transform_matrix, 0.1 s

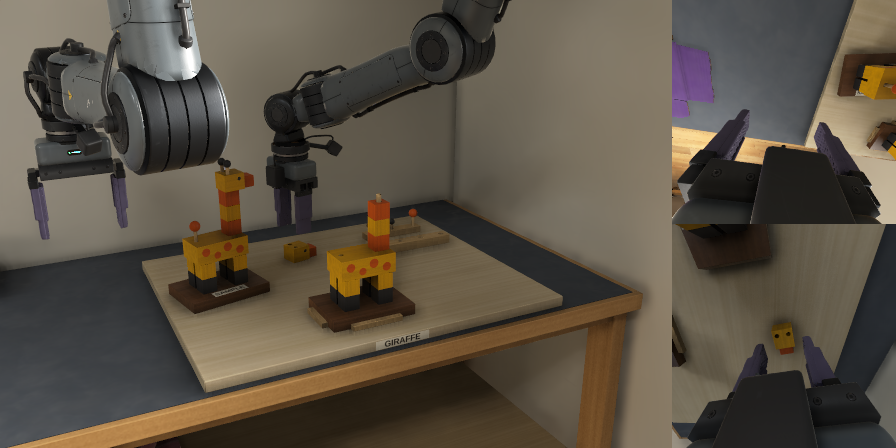R 487 -75 90, 0 0 -100, 97 24 0, 52. L 320 300 200, 0 0 -100, 0 -100 0, 94. Base. Camera -707 356 522, 87 -38 -33, -40 -91 -2
right matrix: -0.244 0.970 -0.005 0.487 0.970 0.244 0.001 -0.075 0.002 -0.004 -1.000 0.090; gripper: 0.052
left matrix: 1.000 0.000 0.000 0.320 0.000 -1.000 0.000 0.300 0.000 0.000 -1.000 0.200; gripper: 0.094
base: 0.000 0.000 0.000

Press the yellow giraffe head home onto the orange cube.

right matrix: -0.244 0.970 -0.005 0.486 0.970 0.244 0.001 -0.074 0.002 -0.004 -1.000 0.078
